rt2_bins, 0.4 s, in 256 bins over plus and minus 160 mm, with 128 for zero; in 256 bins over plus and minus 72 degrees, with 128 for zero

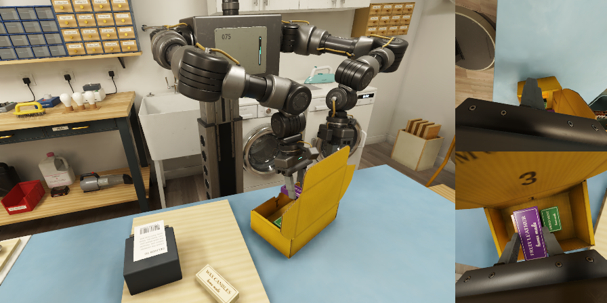R 532 -39 871, 27 5 -96, 20 -98 0, 44. L 478 141 892, 13 -19 -97, 98 -13 15, 0. Base. Camera 963 -462 1304, -81 37 -45, 44 90 -5

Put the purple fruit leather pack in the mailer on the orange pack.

0 129 142 128 128 128 129 159 128 128 128 128 128 128 255 128 128 128
